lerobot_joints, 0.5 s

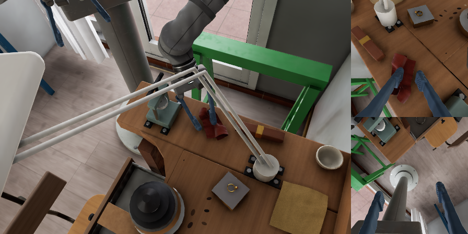R joints 111 33 -74 124 -104 127 -140, 327 -94 241, 0 0 -100, 20 -98 0, 124. L joints 110 28 -125 111 -142 72 70, 611 129 21, 58 5 -82, -6 -99 -11, 30. Camera 952 -9 731, -48 8 -87, 36 93 -11
{"right_j1.pos": 110.8, "right_j2.pos": 33.5, "right_j3.pos": -73.9, "right_j4.pos": 124.5, "right_j5.pos": -104.4, "right_j6.pos": 126.7, "right_j7.pos": -139.6, "right_grip.pos": 100, "left_j1.pos": 109.7, "left_j2.pos": 28.0, "left_j3.pos": -124.9, "left_j4.pos": 110.7, "left_j5.pos": -141.7, "left_j6.pos": 71.8, "left_j7.pos": 69.9, "left_grip.pos": 24}

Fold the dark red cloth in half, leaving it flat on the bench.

{"right_j1.pos": 110.8, "right_j2.pos": 33.4, "right_j3.pos": -74.0, "right_j4.pos": 124.4, "right_j5.pos": -104.4, "right_j6.pos": 126.7, "right_j7.pos": -139.6, "right_grip.pos": 100, "left_j1.pos": 109.6, "left_j2.pos": 28.4, "left_j3.pos": -125.0, "left_j4.pos": 110.7, "left_j5.pos": -141.9, "left_j6.pos": 71.6, "left_j7.pos": 69.8, "left_grip.pos": 10}
